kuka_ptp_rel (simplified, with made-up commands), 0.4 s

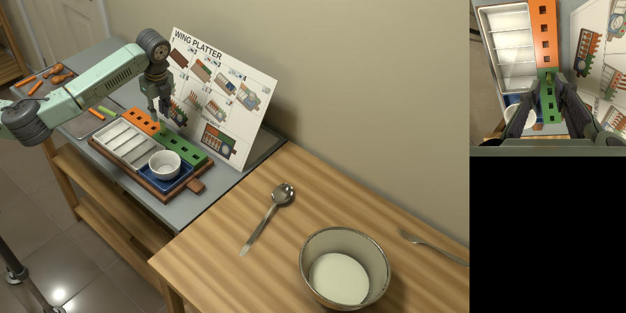R joints 84 107 -81 72 -71 104 -93, 634 -408 135, -1 9 -100, 100 -9 -1, 26. Torso joints 604. Base. Camera 29 -1244 1035, 51 45 -74, 66 -75 0

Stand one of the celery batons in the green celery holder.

PTP_REL {A1 0.79, A2 0.52, A3 -0.07, A4 3.26, A5 -2.48, A6 -1.54, A7 -2.65}
